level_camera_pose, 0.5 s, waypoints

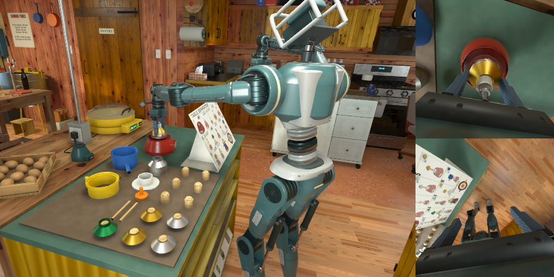R 289 190 1390, 0 100 0, 83 0 56, 110. L -246 442 1271, 0 100 0, 28 0 96, 68. Base. Camera 566, 1 36 93, 100 -3 0
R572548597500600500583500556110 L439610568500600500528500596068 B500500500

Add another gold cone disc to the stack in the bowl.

L439611568500600500528500596081
